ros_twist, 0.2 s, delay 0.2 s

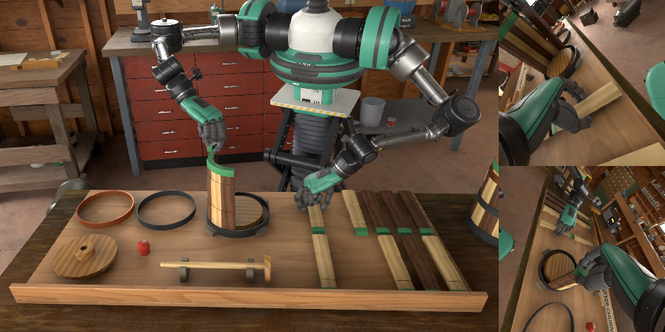R 508 -115 971, 10 9 -99, 0 100 9, 10, tips 15 37 125, 21 62 127, 4 61 128, -10 40 66, -21 39 60. L 404 146 788, 0 0 -100, -41 91 0, 40, tips 15 -20 124, 24 -74 125, 6 -74 125, -10 -40 66, -21 -39 60. Base. Camera 1251 368 1440, -76 -38 -52, -45 90 -1

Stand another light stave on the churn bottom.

right_twist: {linear: {x: 0.008, y: 0.009, z: -0.013}, angular: {x: -0.05, y: 0.04, z: 0.01}}
right_gripper: {position: 0.000}
right_thumb: {thumb_x: 0.000, thumb_y: 0.000, thumb_z: 0.000}
right_index: {index_x: 0.000, index_y: 0.000, index_z: 0.000}
right_middle: {middle_x: 0.000, middle_y: 0.000, middle_z: 0.000}
right_ring: {ring_x: 0.000, ring_y: 0.000, ring_z: 0.000}
right_little: {little_x: 0.000, little_y: 0.000, little_z: 0.000}
left_twist: {linear: {x: 0.000, y: 0.000, z: 0.000}, angular: {x: 0.00, y: 0.00, z: 0.00}}
left_gripper: {position: 0.039}
left_thumb: {thumb_x: 0.000, thumb_y: 0.000, thumb_z: 0.000}
left_index: {index_x: 0.000, index_y: 0.000, index_z: 0.000}
left_middle: {middle_x: 0.000, middle_y: 0.000, middle_z: 0.000}
left_ring: {ring_x: 0.000, ring_y: 0.000, ring_z: 0.000}
left_little: {little_x: 0.000, little_y: 0.000, little_z: 0.000}
cmd_vel: {linear: {x: 0.000, y: 0.000}, angular: {z: 0.00}}
